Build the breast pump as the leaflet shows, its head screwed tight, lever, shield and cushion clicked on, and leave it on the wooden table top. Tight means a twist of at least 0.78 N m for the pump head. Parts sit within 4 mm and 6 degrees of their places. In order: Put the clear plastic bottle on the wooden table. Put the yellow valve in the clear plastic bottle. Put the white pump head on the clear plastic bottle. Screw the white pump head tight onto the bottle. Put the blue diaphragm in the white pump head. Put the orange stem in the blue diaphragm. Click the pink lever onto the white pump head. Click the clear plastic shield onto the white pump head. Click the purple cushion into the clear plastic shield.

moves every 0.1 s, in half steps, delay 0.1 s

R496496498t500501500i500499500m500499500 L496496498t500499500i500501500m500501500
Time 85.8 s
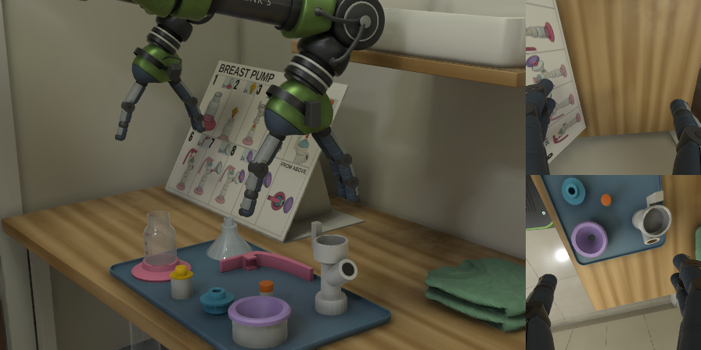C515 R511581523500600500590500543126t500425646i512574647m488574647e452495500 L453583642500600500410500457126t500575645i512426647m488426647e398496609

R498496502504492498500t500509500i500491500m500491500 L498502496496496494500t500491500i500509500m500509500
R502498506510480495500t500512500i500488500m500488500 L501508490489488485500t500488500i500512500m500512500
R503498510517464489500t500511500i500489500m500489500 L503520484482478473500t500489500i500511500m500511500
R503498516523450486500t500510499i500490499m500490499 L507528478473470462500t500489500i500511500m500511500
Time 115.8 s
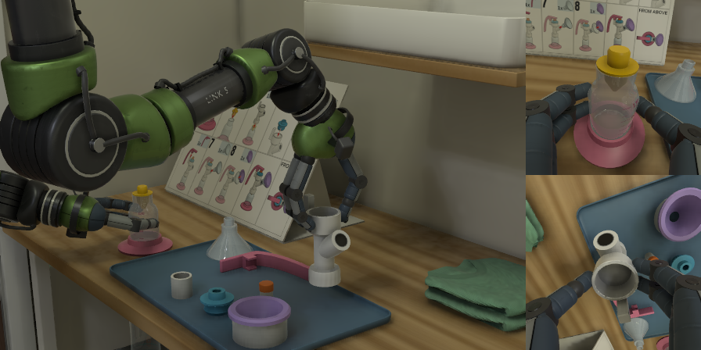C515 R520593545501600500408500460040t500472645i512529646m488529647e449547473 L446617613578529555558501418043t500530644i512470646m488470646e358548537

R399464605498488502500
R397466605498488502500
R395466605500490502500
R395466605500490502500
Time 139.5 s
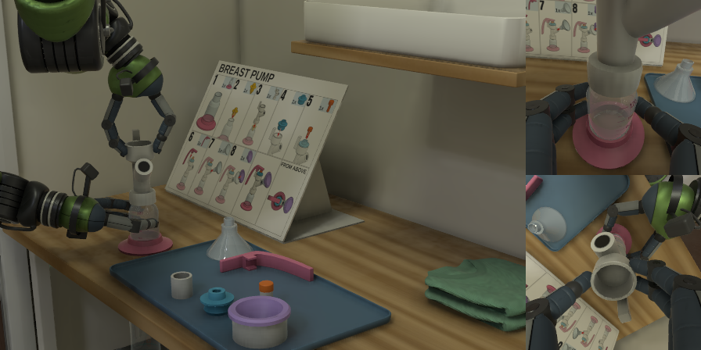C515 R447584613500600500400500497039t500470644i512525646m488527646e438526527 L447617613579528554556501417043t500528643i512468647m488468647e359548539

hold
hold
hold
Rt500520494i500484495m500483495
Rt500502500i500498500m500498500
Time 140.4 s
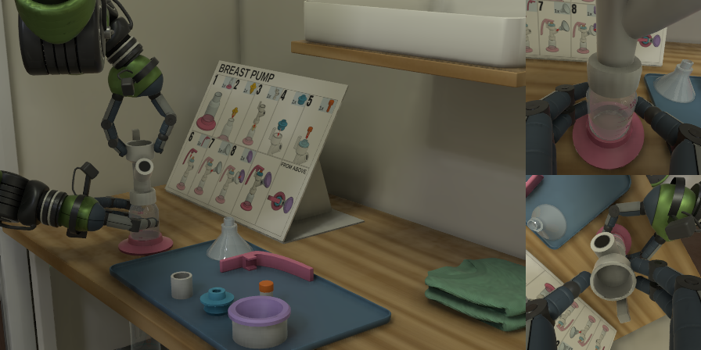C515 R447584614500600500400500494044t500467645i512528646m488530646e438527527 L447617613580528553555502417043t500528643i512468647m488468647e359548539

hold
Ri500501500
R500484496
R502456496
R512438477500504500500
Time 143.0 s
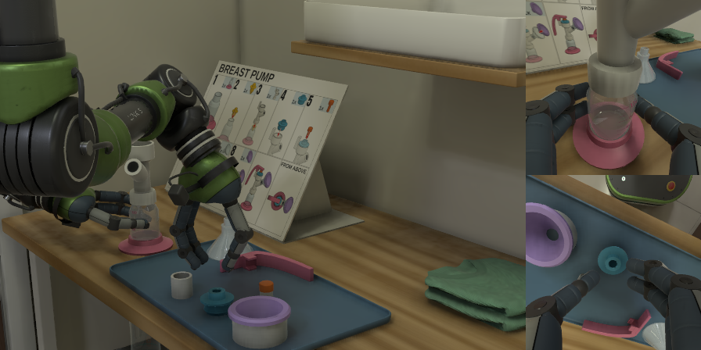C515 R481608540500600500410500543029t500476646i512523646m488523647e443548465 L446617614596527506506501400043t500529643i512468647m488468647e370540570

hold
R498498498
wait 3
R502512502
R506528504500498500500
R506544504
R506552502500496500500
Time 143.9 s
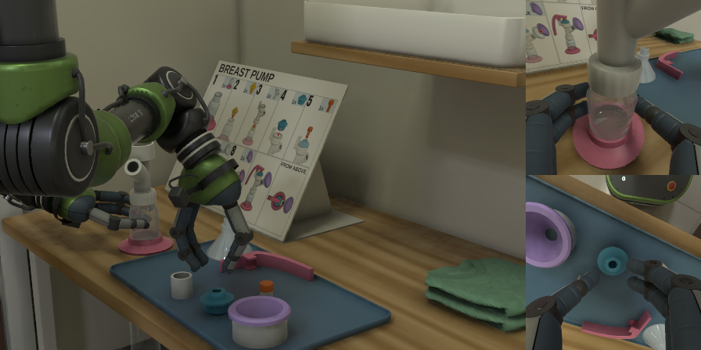C515 R482609541500600500410500543029t500476646i512523646m488523647e444548465 L446617614596527506506501400043t500529643i512468647m488468647e370540570

R504548500500498500500 Li500531489m500531490
R502540500
R500524498
hold
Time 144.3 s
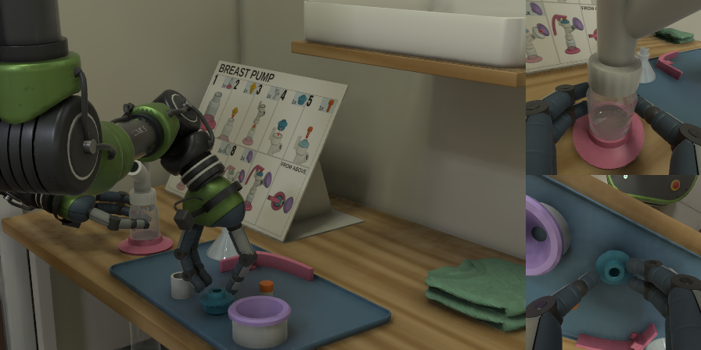C515 R482618541500600500409500542029t500476646i512523646m488523647e444548467 L446617614596527506506501400043t500529643i512468647m488468647e370540570

hold
Rt500504500i500496500m500496500
Rt500505500m500495500
Rt500505500i500495500m500495500
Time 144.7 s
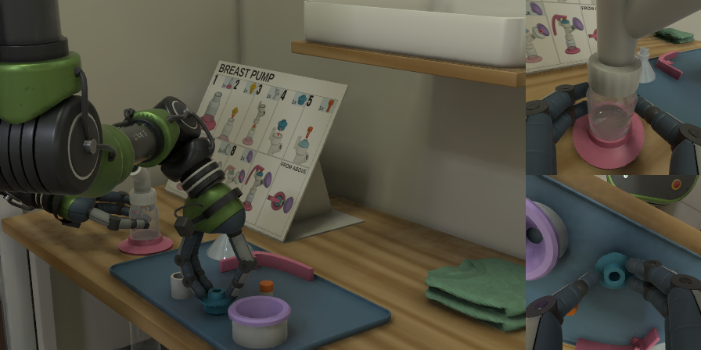C515 R482619541500600500409500542026t500478646i512521646m488521647e444548467 L446617614596527506506501400043t500529643i512468647m488468647e370540570

Rt500505500i500495500m500495500
Rt500505500i500496500m500495500
Rt500501500i500495500m500499500
Ri500495500
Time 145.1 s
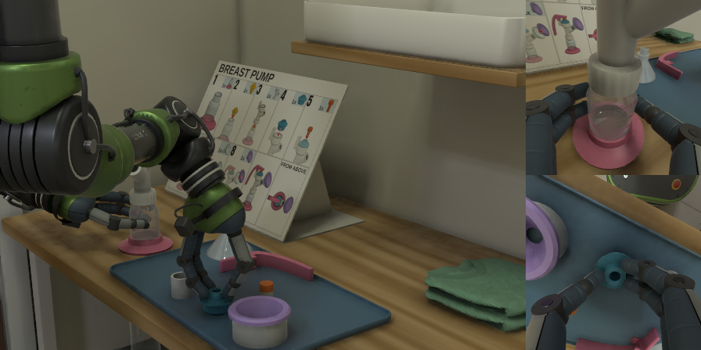C515 R482619541500600500409500542017t500483646i512516647m488517647e444548467 L446617614596527506506501400043t500529643i512468647m488468647e370540570

Rt500504498i500498499m500497499
Rt500509497i500498498m500494498
Rt500507498i500499499m500495499
Rt500506498i500497499m500495498
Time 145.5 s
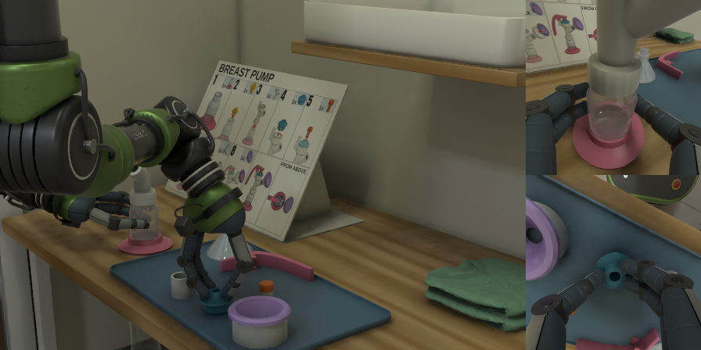C515 R482619541500600500409500542015t500484645i512516646m488517647e444548467 L446617614596527506506501400043t500529643i512468647m488468647e370540570

Ri500495499m500494498
hold
hold
L500498498
hold
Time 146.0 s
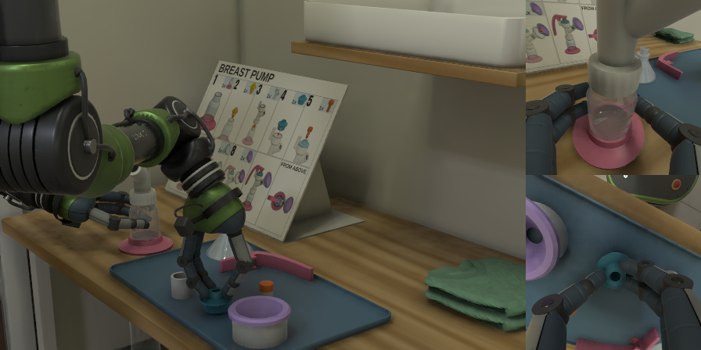C515 R482619541500600500409500542015t500484645i512515647m488517647e444548467 L446617614596527506506501400043t500529643i512468647m488468647e370540570

hold
hold
R498478500 Lt500478493i500520495m500519495
R496454504500498500500 Lt500496500i500504500m500504500
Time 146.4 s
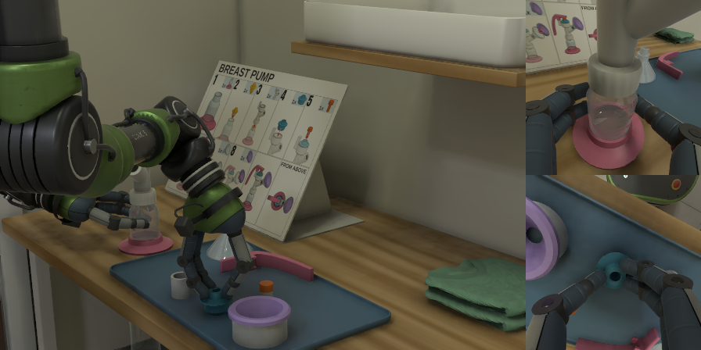C515 R482619541500600500409500542015t500484645i512515647m488517647e444548467 L446617614596527506506501400043t500529643i512468647m488468647e370541570

R488430527500490500500 Lt500501500i500499500m500499500
R476418553500482500500 Lt500502500i500498500m500498500
R464412586500472500500 Lt500503500i500497500m500497500
R455412605498464502500 L500500498500498500500t500506500i500494499m500495499
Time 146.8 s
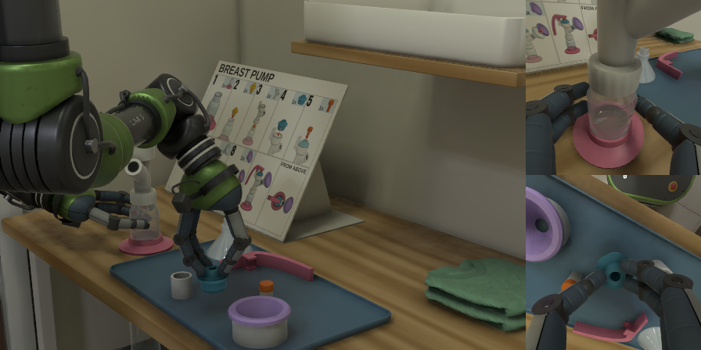C515 R481610545500600500407500538015t500484645i512515647m488517647e444548468 L446617613596527506506501400048t500531644i512466648m488466647e370540570

R450412617498460502500 L498500498500488502500t500508501m500495499
R448412619500458500500 L498502496500476502500i500497499
R446410617500460500500 L497500492498462504500t500504501m500499500
R444410614500460500500 L499496490498450504500
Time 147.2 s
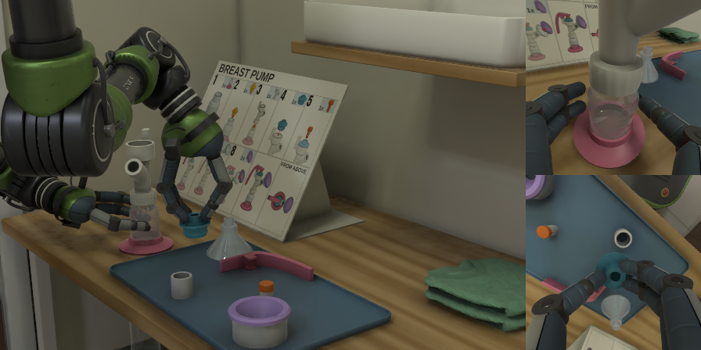C515 R473595564500600499401500517015t500484645i512515647m488517647e446547482 L446617614595528511512501401060t500538644i512461647m488461646e368542565

R444408614500460500500 L499494490498442502500
R442410616500458500500 L499494490498438502500
R440416618500458500500 L501496492498436500500
R436426622500456500500 L501496492500436500500
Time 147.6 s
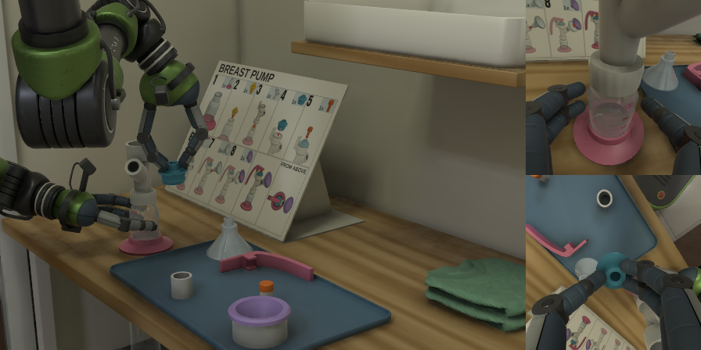C515 R464580583501600498400501493015t500484645i512515647m488517647e445542499 L446617613587531539541500409062t500540645i512461646m488461646e362547545

R433440626502456500500 L503496492500438500500
R431458624504456502500 L503498490500440500500
R443486600504464502500t500506498i500495498m500494498 L503498492500448500500
R459510571504474502500t500507498i500494498m500493498 L501500492500460500500
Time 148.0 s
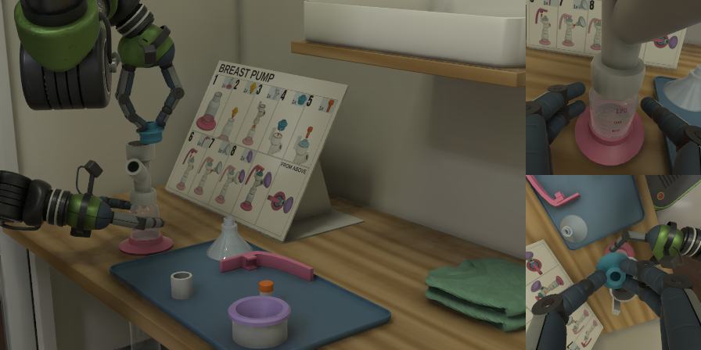C515 R453569605501600498405501468015t500484645i512515647m488517647e441534516 L446616613567531567570500429062t500540645i512461646m488461646e355548532

R477518537t500508497i500494497 L500500494502476500500
Lt500496500i500504500m500504500
Rt500506498i500495498m500494498 Lt500495500i500505500m500505500
Rt500505499i500496499 L500500496500498500500i500505500m500505500
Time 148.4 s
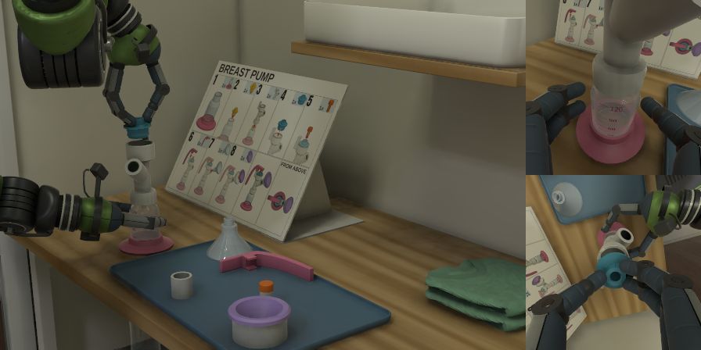C515 R447571614500600499410500457014t500484645i512515646m488516647e439530522 L446616613554531578582500443061t500539645i512461646m488462647e352547530

Rm500495498 Lt500495500i500505500m500505500
Lt500495500i500505500m500505500
L500498498i500505500m500505500
Lt500501500i500501500m500505500
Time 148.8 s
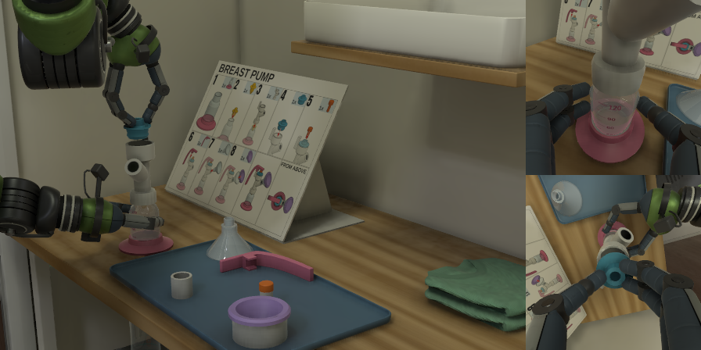C515 R447571614500600500410500457014t500484646i512515646m488516646e439530522 L446617613553531579583500444049t500534645i512467647m488468647e352547530

Lt500493499i500505499m500505499
R500500498500498500500 Lt500478494i500516496m500515496
Lt500465486i500526492m500525492
Lt500464484i500528490m500528490
R500498496 Lt500465485i500530490m500530490
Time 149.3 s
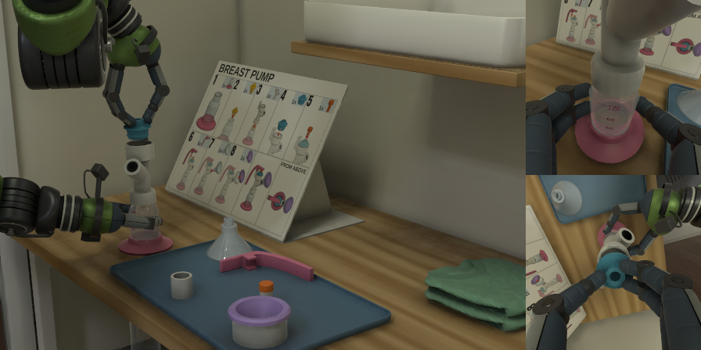C515 R447571614500600500410500457014t500484646i512515646m488516646e439530522 L446617613553531579583500444044t500531644i512469646m488469646e352547530

hold
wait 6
R502498496
hold
hold
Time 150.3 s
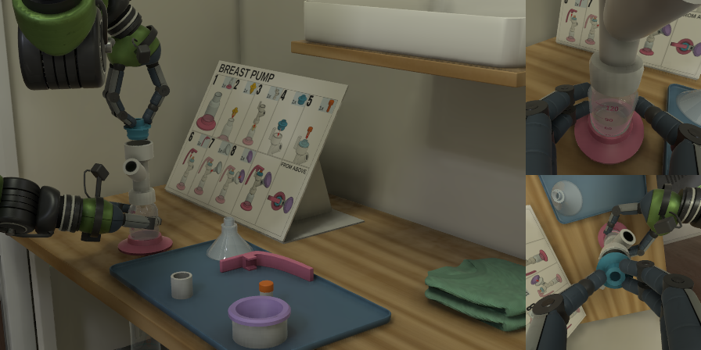C515 R447571614500600500410500457014t500484646i512515646m488516646e439530522 L446617613553531579583500444043t500530644i512469646m488469646e352547531

R500506498
R500514500
R498524498
R498528498502500500500
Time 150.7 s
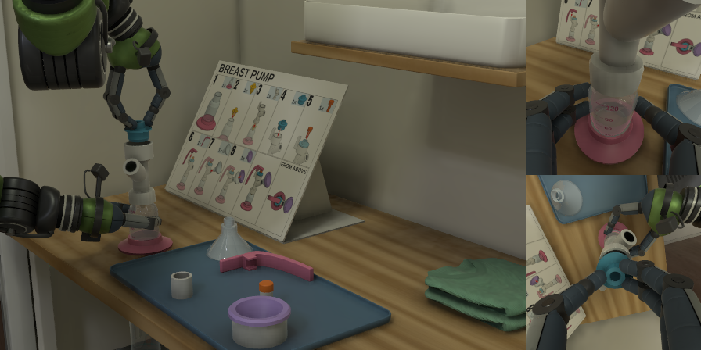C515 R447573614500600500410500457014t500484646i512515646m488516646e439530522 L446617613553531579583500444043t500530644i512469646m488469646e352547531

R500526496
R500522498
hold
R500506496
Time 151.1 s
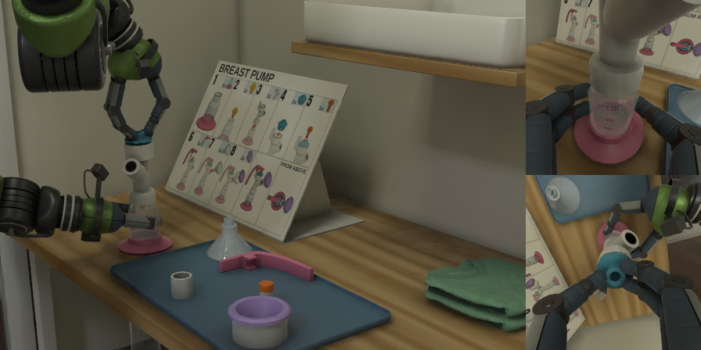C515 R447577614500600501410500457014t500484646i512515646m488516646e439531521 L446617613553531579583500444043t500530644i512469646m488469646e352547531

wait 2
R500498498
hold
Rt500503499i500498499m500498499
Rt500501500i500499500m500499500
Rt500498500i500501500m500501500
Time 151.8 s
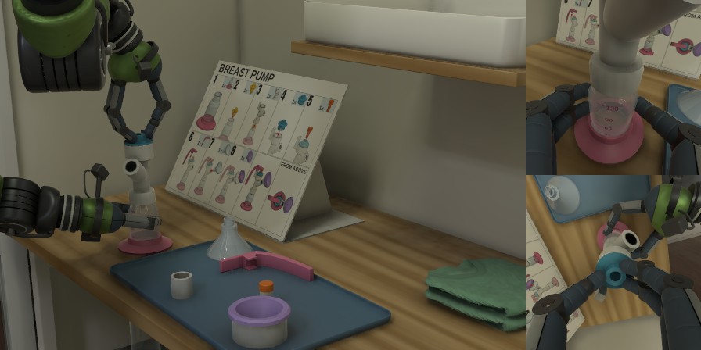C515 R447578615500600501410500457016t500483646i512516646m488517646e439531521 L446617613553531579583500444043t500530644i512469646m488469646e352547531

Rt500497500i500503500m500503500
hold
hold
Rt500499500m500499500
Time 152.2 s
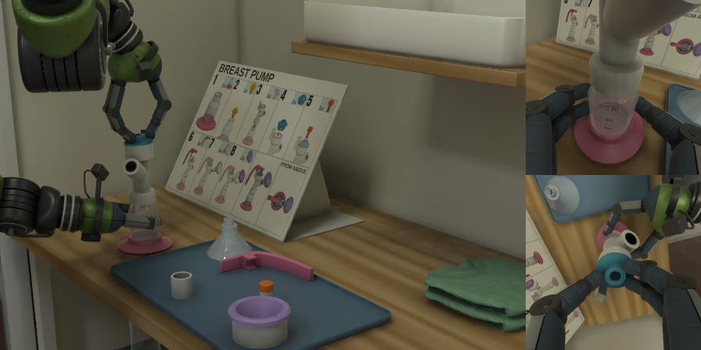C515 R447578615500600501410500457022t500480646i512518646m488520647e439531521 L446617613553531579583500444043t500530644i512469646m488469646e352547531

Rm500499500
R503486492500502500500
R509464487
R527456464500508502500t500499499i500502500m500501500
R553470431500514502500
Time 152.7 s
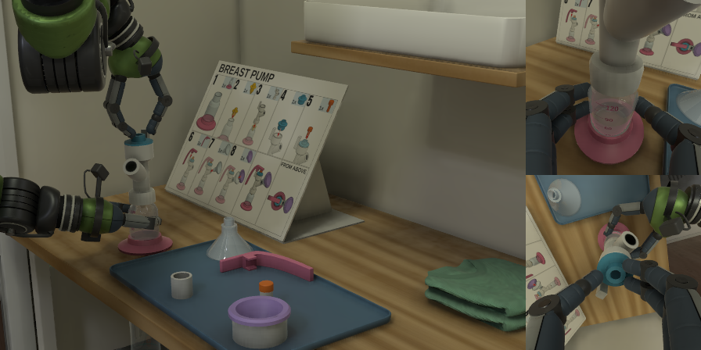C515 R448575614500600501410500457022t500480646i512519646m488519647e439531521 L446617613553531579583500444043t500530644i512469646m488469646e352547531

R575498403498522502500
R586522388498524502500t500499500m500501500
R588540386498524502500 L500496498500506500500t500467487i500531490m500531489
R586554388500524500500 L498494500500518500500
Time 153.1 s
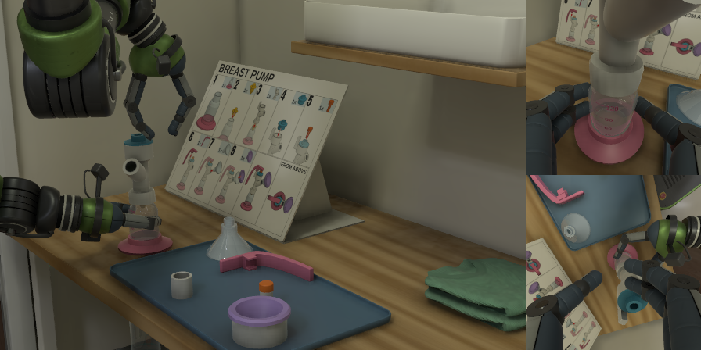C515 R460575599499600500405499468024t500479645i512520646m488520647e443537511 L446617613554531578583500444043t500530644i512469646m488469646e352547531

R582562389500522498500 L496494502500532500500
R580566389498522498500 L494496504500544500500
R580568389498522498500 L494498504500552500500
R580566389498524500500 L494500504500558500500
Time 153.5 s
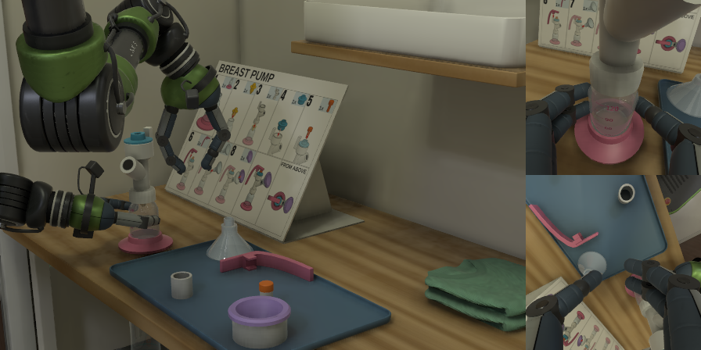C515 R474585580499600500402499481025t500479645i512520646m488520647e447544494 L446616613567531567571500429043t500530644i512469646m488469646e354547531

R580566389498524500500 L494500504500560502500
R578564387498524500500 L494500506500560502500
R576562387500522498500 L496500506500554500500
R574560389500522498500 L496500506500546500500
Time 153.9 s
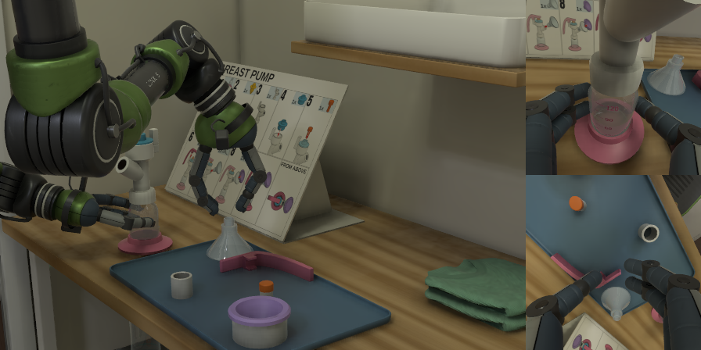C515 R488596562498600500400498495025t500479645i512520646m488520647e447547480 L445616613586531541543501410043t500530644i512469646m488469646e360547541

R565554400500520496500 L498500502500532500500
R554544415500518498500
R538530440500512498500
R520516465 L500498498500502500500
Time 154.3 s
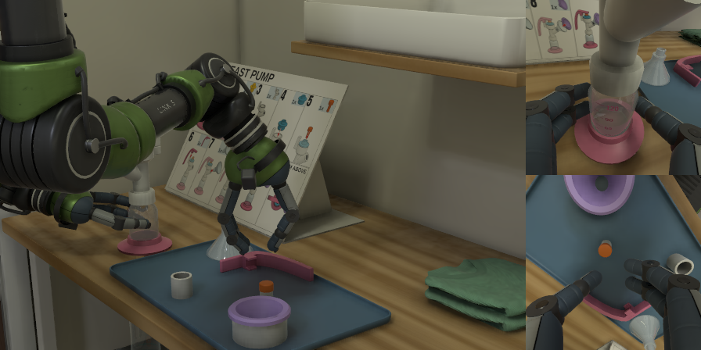C515 R498605546499600500400499506025t500479645i512520646m488520647e445548469 L445617613592531525526500403043t500530644i512469646m488469646e364546553

hold
hold
hold
hold
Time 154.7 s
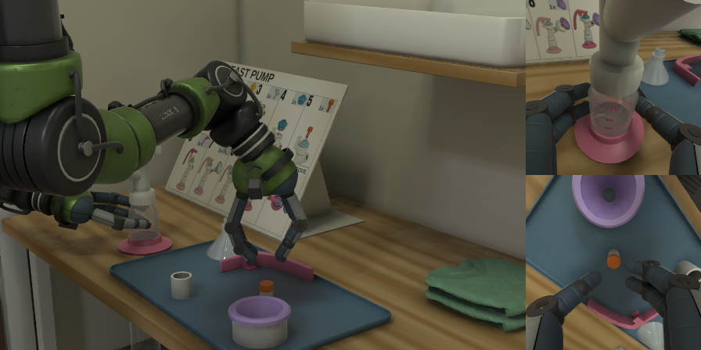C515 R500607543499600500400499508025t500479645i512520646m488520647e444548467 L445617613592531524525500403043t500530644i512469646m488469646e364546553

hold
hold
R498498500
hold
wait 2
